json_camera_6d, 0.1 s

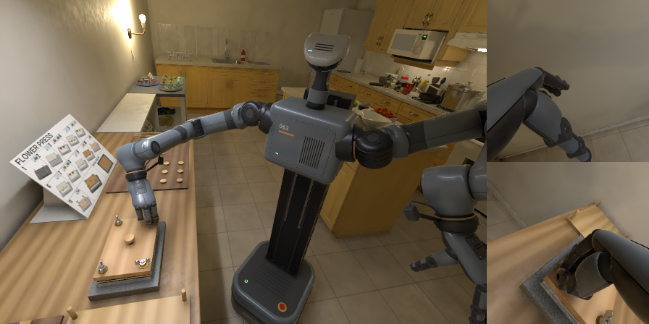R -317 188 778, -8 85 52, 49 49 -73, 8, tips 17 35 123, 25 60 124, 6 59 125, -13 41 66. L 409 263 459, -8 84 53, -42 -51 75, 96, tips 17 13 122, 29 -106 123, 6 -107 125, -18 -107 121. Camera 1548, 8 -85 -53
{"right": {"position": [-0.317, 0.188, 0.778], "rotation": [0.871, -0.197, 0.450, 0.485, 0.488, -0.726], "gripper": 0.008, "thumb": [0.017, 0.035, 0.123], "index": [0.025, 0.060, 0.124], "middle": [0.006, 0.059, 0.125], "ring": [-0.013, 0.041, 0.066]}, "left": {"position": [0.409, 0.263, 0.459], "rotation": [-0.905, 0.167, -0.391, -0.419, -0.513, 0.749], "gripper": 0.096, "thumb": [0.017, 0.013, 0.122], "index": [0.029, -0.106, 0.123], "middle": [0.006, -0.107, 0.125], "ring": [-0.018, -0.107, 0.121]}}

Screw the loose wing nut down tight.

{"right": {"position": [-0.317, 0.187, 0.777], "rotation": [0.884, -0.184, 0.431, 0.462, 0.493, -0.737], "gripper": 0.000, "thumb": [0.020, 0.062, 0.111], "index": [0.024, 0.045, 0.118], "middle": [0.006, 0.044, 0.117], "ring": [-0.013, 0.041, 0.063]}, "left": {"position": [0.409, 0.263, 0.459], "rotation": [-0.905, 0.167, -0.392, -0.419, -0.513, 0.749], "gripper": 0.096, "thumb": [0.017, 0.013, 0.122], "index": [0.029, -0.106, 0.123], "middle": [0.006, -0.107, 0.125], "ring": [-0.018, -0.107, 0.121]}}
